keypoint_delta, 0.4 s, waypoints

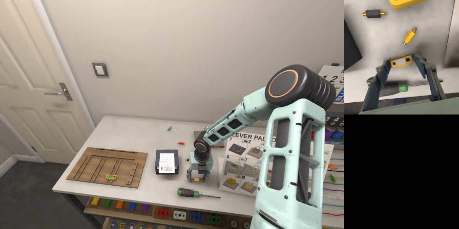R 128 753 407, 0 100 0, 100 0 2, 65. Base. Camera 773, 0 63 77, 100 0 0

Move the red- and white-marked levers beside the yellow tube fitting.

R506455520494499500503501501 B500500500
